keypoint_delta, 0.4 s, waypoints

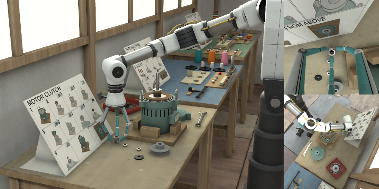R -104 671 1560, 1 100 -1, 88 0 47, 35, tips 0 -24 200, 21 12 200, -21 12 200. Base. Camera 696, 0 29 96, 100 -1 0

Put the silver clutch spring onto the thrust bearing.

R500500500513500507487500494t500508500i492495500m508495500 B500500500
